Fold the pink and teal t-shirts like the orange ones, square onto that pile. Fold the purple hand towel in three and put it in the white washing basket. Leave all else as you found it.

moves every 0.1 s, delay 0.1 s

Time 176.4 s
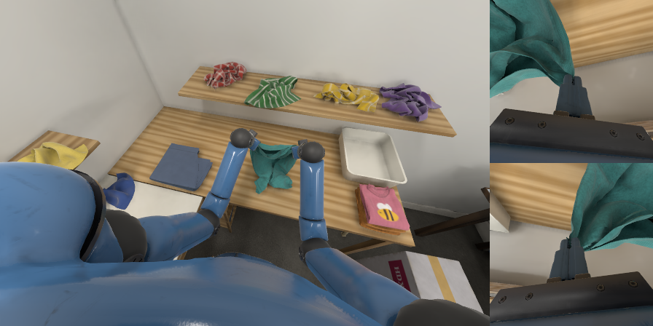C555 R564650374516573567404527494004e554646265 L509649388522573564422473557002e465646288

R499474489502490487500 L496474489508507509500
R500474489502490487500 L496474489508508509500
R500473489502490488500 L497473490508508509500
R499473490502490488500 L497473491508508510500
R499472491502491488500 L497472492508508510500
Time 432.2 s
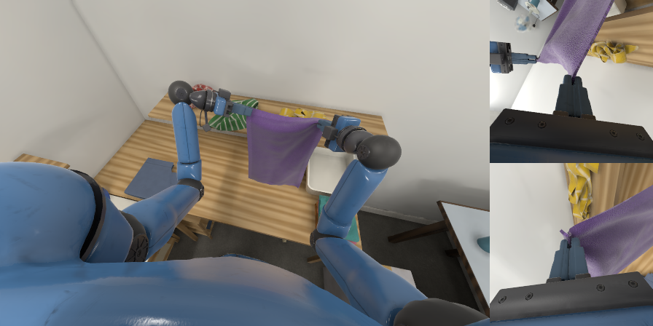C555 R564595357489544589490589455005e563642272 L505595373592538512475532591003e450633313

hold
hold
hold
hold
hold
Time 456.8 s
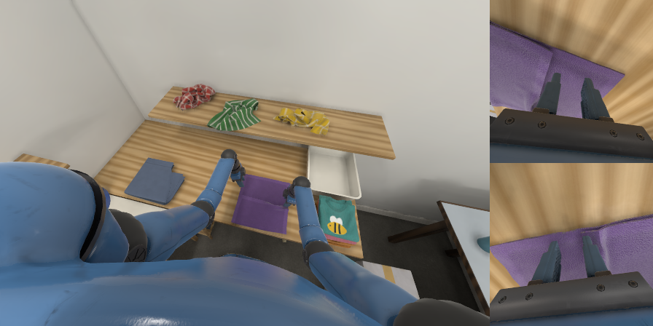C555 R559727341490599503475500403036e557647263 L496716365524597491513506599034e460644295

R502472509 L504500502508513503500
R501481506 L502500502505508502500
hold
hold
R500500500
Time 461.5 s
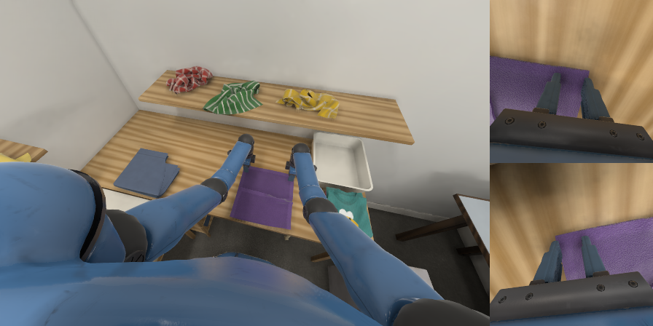C555 R565707368503600499475500403033e558629291 L503706383503600499525500597034e471631311

R500503499
R500503500
L500501500
hold
L500501501
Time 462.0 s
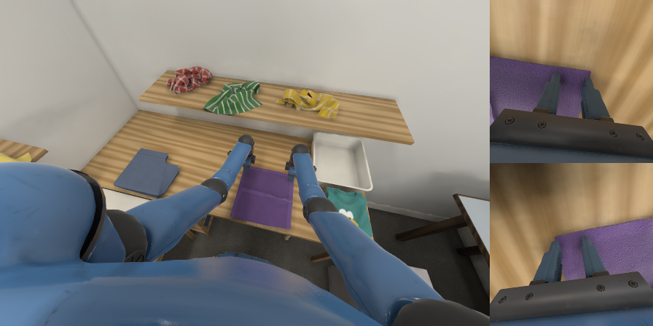C555 R565707369503600499475500403033e558629292 L503707384503600499525500597034e471631312

hold
R500503499500500500495 L500501500500500500495
R500503498 L500501498
R500503497 L499501497
R499503496 L499501497500500500495
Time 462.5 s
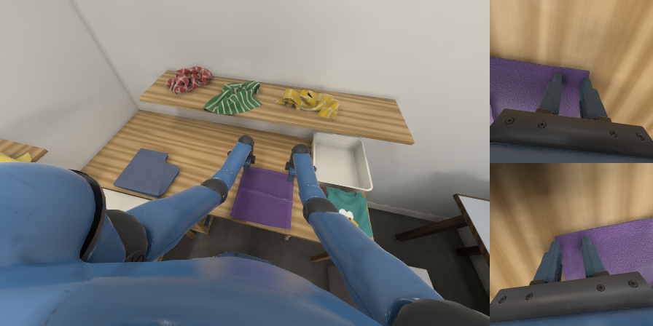C555 R565707368503600499475500403033e558629292 L503707383503600499525500597029e471632311

R499503495 L499501497
R499502495500500500495 L499502497500500500495
R499503495 L500502497
R499503496499500500495 L499502497499500500495
R499503496 L499503496
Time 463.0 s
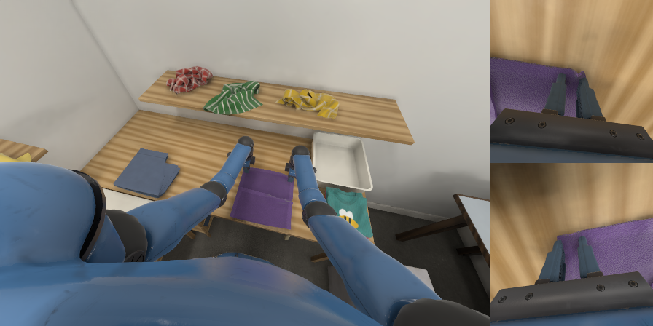C555 R564707367503600499475500403020e557631290 L502707382504600500525499597017e471633310

R499503496500500500495 L499503496500500500495
R499503495 L499503495
R499504495499500500495 L499503496499500500496
hold
R500503498499500500497 L499503499499500500497
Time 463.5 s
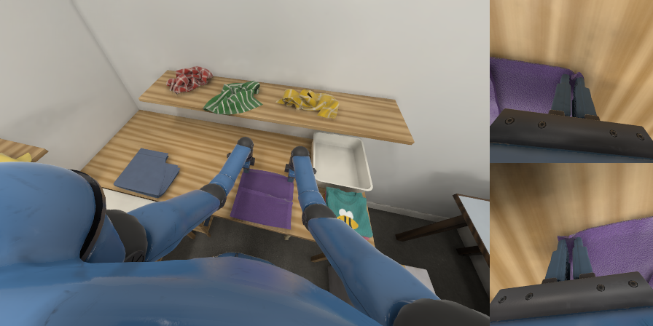C555 R564707366503600499475500403012e557632288 L502707381504600499525499597009e470635308

hold
R501503499500500500497 L499504499500500501497
hold
hold
R501504499499500499500
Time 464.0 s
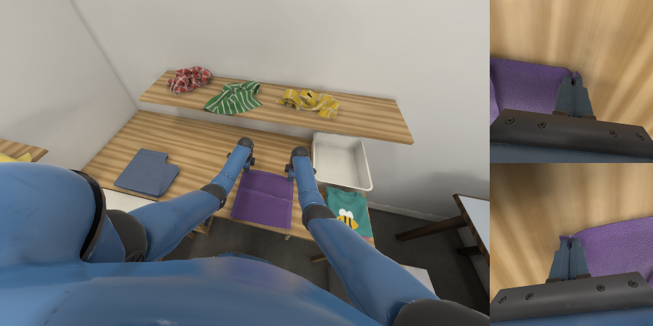C555 R564707366503600500475500403006e557633288 L502707380503600500525499597004e470635308

R501504499499500499497
L499503499499500500505
hold
R501503499499500500505
hold
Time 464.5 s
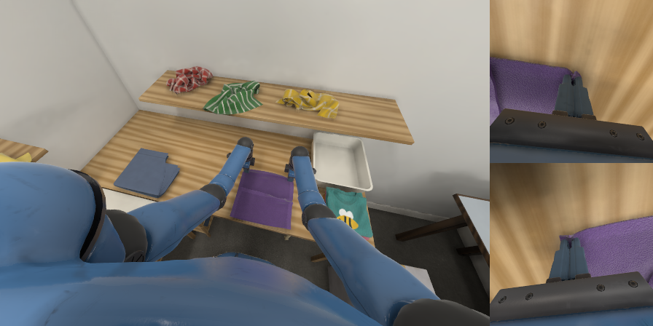C555 R564707366503600499475500403005e557632288 L502707380504600500525500597004e470635308

hold
hold
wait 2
R501499498502500500500 L499499499501500500500
R501494497503500500500 L499494498502500499500
R501489496503500500500 L499489497503500499500
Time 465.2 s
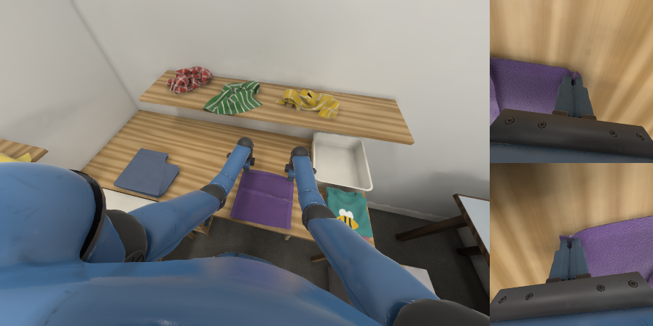C555 R564707365503600500475501403005e557633287 L502707380504600500525499597004e470635307

R500485495504499500500 L499485497503500499500
R499483493506499500500 L498484495505500498500
R498481492508500500500 L498482493507500496500
R498481491508500501500 L497482491507500496500
R498481489508500501500 L497482490507500497500
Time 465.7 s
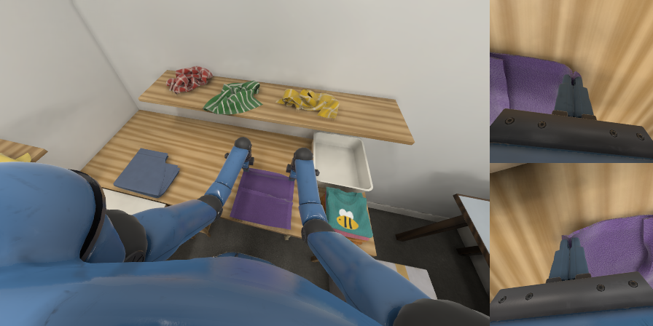C555 R563698361503599512475512404005e556642273 L501698377509599510525488596004e465643296

R498482488508500501500 L497484490507500497500
R497483488508499500500 L497485490507501496500
R497485488508499500500 L497486489507501496500
R497486488507499501500 L497487489507500497500
R497487487507499501500 L497488488507500497500
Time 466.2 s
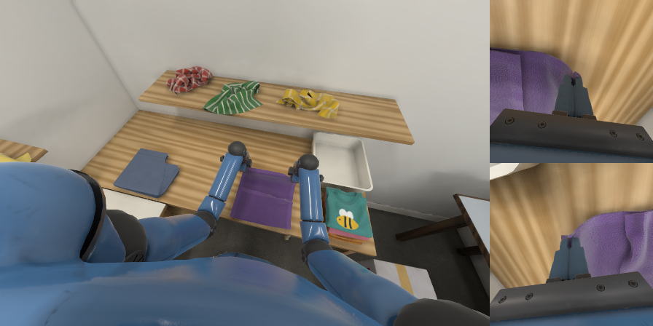C555 R562689356501597526476525406005e556647262 L500690372516596522524475594004e461647286

R497489486508500500500 L496489487506501496500
R497489484508500500500 L496490486506501496500
R496489482508499500500 L496490484507500497500
R495490481508499500500 L495491482507500497500
R495491480508499501500 L495492481507501497500
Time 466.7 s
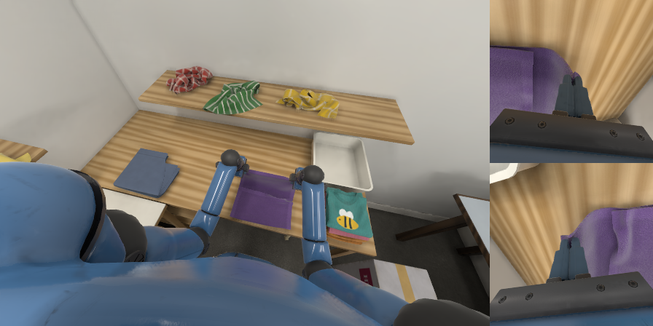C555 R559682346500591541477540411005e554652244 L498683363523591535523460589004e454652270

R495493479508498501500 L495493482507501497500
R496495480508499500500 L495496482507501497500
R496498481507499500500 L495498482507501497500
R496500481506499500500 L495500482506501497500
R496501481506499500500 L495501483505501497500
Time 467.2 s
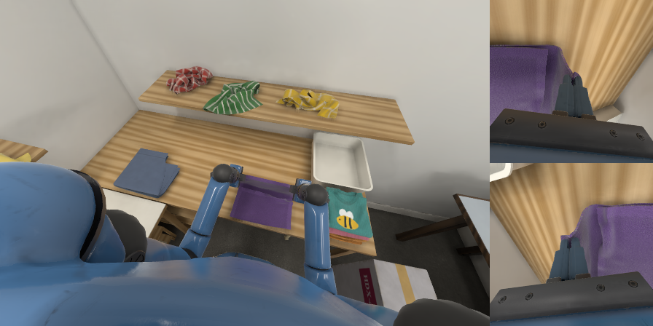C555 R557679337498585553479551417005e554653229 L495681354529585545522449583004e449653257

R496502482506499500500 L495502483505500497500
R496505483506499500500 L495504483506500498500
R496506484506499500505 L496505485506501498500
R498504490504499500500 L497503491
L499501497
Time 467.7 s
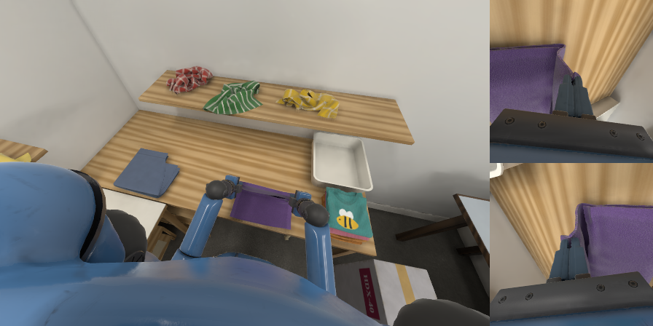C555 R554681326497578563481561423004e553651211 L493682344534578553520439577004e442651240

hold
R501501501
hold
hold
hold
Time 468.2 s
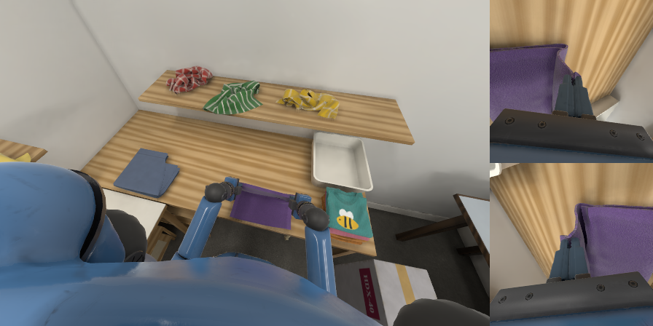C555 R554681326496577563481562424004e553651210 L493682343534578553520439577004e442651240

hold
R499500494502500500500 L498499494502500499500
R497500489504500500500 L496497487504500498500
R496500486505499500500 L495497484505500498500
R496502485505499500500 L495499484505500498500
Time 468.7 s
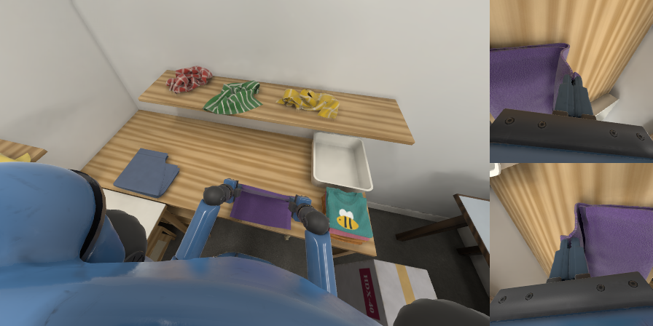C555 R553681323496575566481564426004e553649203 L491682340536575555519436574004e439649233

R496506485504499500500 L496504485505501498500
R497510486504499500500 L496510486504501498500
R497515487504500500500 L496515487503500499500
R497518487504500500500 L496517487503500499500
R497517488503499500500 L497516488503500499500
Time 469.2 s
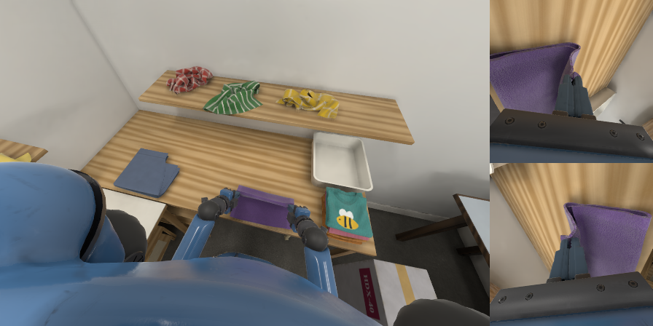C555 R551685316495570571482570431004e553646194 L490686333539570560518430569004e435646224

R498516490502499500500 L497516490502500499500
R498516491502500500500 L497516492502500499500
R498515493502500500500 L498515494502500499500
R499509496 L499509496
hold
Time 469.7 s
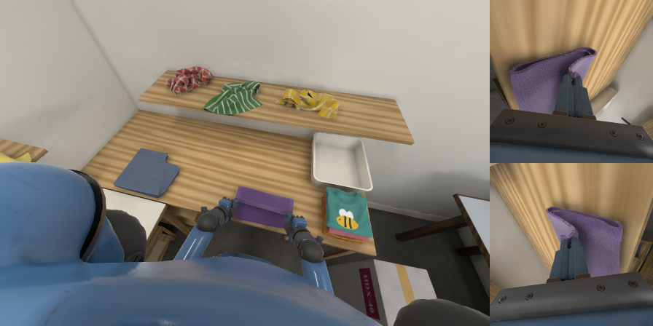C555 R550695311494566574482573434004e554643188 L488695328540566563516427566004e432643219

hold
hold
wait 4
R501502499495500500500 L500502500496500503500
R501503499489501500500 L499504499490499505500
R500503499487502500500 L499504499488498506500
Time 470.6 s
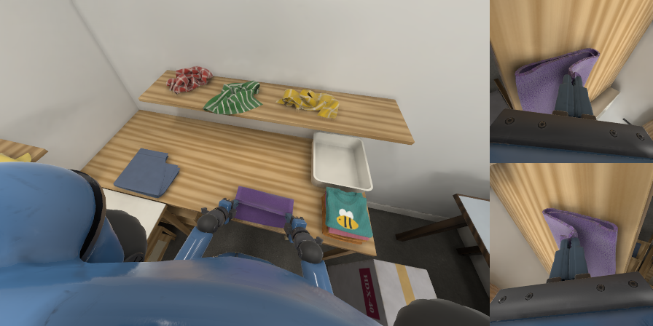C555 R550696311494568573483571432004e554643189 L488696327539568561518429568004e432643220

R500504499487503500500 L499504499488498506500
R501504498487503500500 L499504498488498506500
R500503498486502500500 L499504498488498506500
R500504499485501500500 L499504499487498507500
R500504499485502500500 L500504499486499507500
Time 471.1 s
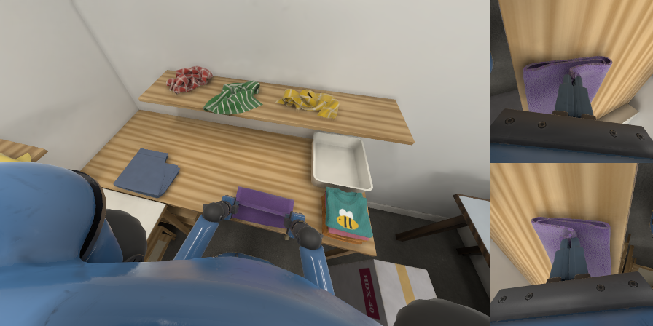C555 R550698310497586551479549416004e555648201 L488698326528586543522450584004e436648231

R500504499484502500505 L500504499486499507500
R500504499484501500500 L499504500486499508500
R500503499484501500500 L499503500486499508500
R500502499485501499510 L500502499487498507510
R501501500489501499506 L500501500491499505506
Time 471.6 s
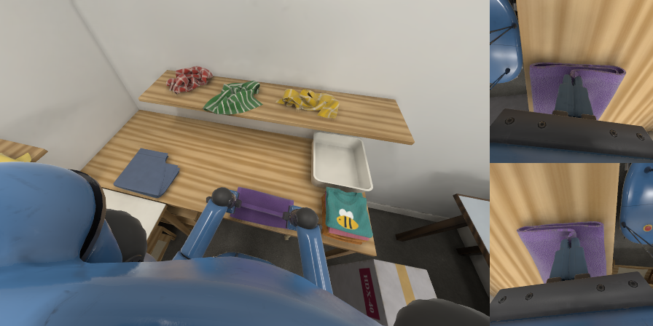C555 R549700309497597524476523406004e554652217 L488700326514597520525477594004e443652245

R501501500494501500516 L500501500495500503516
R500501500496500500500 L499500500497500502500
R500500500497500500517 L500500500497500501525
R500500501497500500500 L500500501497500501500
R500501501497500500527 L501500501498500501507
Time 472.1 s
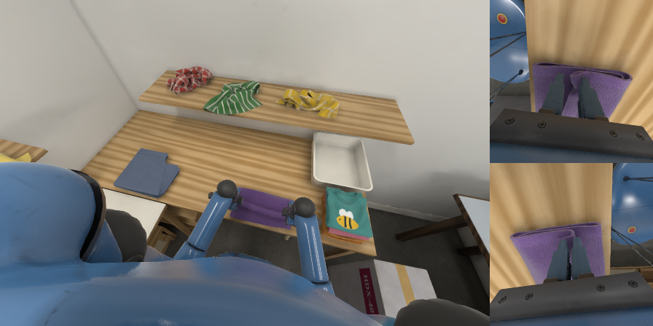C555 R550700310498599514475513404010e554653222 L488700326510599511525487596030e445653249

R500500501498500500500 L500501501498500501500
R500500502498500500508 L500501501498500501506
R500500502 L501500502
R500500501499500500506 L501500502499500501507
R501500501498500500500 L500500502498500501500
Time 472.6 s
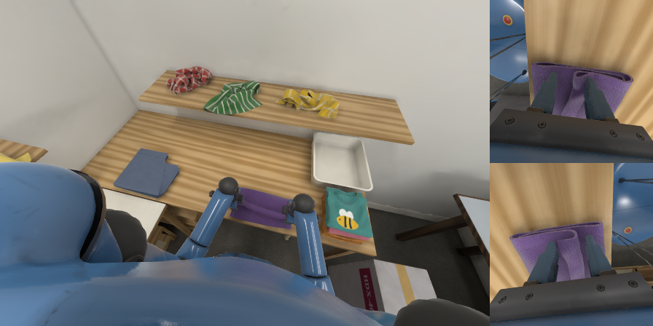C555 R550701310498599510475509403044e554653225 L488701327508599508526490596043e447653252

R501500502 L500500502
hold
hold
hold
hold
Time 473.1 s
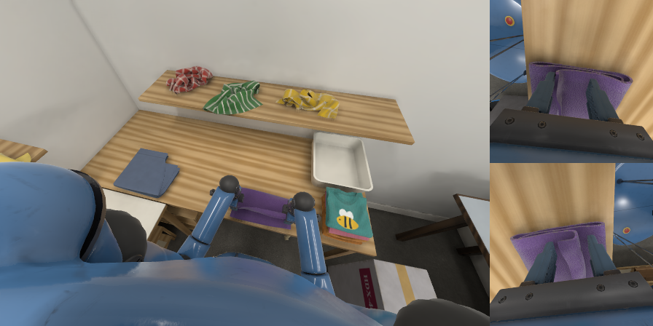C555 R550701311498600508475507403050e554653227 L488701328507600506526492596050e448653254

hold
hold
hold
hold
hold
